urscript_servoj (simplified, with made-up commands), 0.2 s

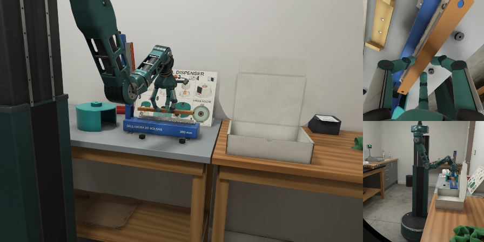R joints -75 19 104 9 -84 168, 176 439 119, 0 -1 -100, 0 -100 1, 38, tips 0 -29 152, 23 13 151, -23 13 152. Torso joints 757. Base. Camera 489 -660 373, -20 94 -26, 97 22 4
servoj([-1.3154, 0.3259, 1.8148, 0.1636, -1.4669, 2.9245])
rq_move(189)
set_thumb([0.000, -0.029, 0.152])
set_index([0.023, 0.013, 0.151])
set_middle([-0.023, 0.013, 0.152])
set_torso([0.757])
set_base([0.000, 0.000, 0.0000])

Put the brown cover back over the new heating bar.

servoj([-1.3241, 0.3348, 1.7400, 0.1610, -1.3917, 2.9198])
rq_move(216)
set_thumb([0.000, -0.024, 0.151])
set_index([0.021, 0.010, 0.150])
set_middle([-0.022, 0.011, 0.151])
set_base([0.000, 0.000, 0.0001])
